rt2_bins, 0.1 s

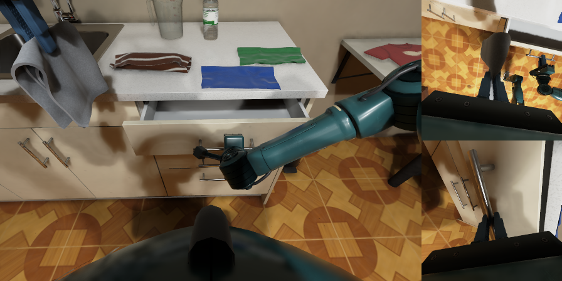R 494 -58 802, 78 -1 -62, 62 1 78, 12. L 435 269 1136, 7 1 -100, -1 -100 -1, 9. Base. Head 0 48. Camera 109 0 1267, 67 0 -74, 0 -100 0

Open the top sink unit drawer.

0 119 128 128 129 132 128 237 128 128 128 128 128 128 241 128 128 128 128 128
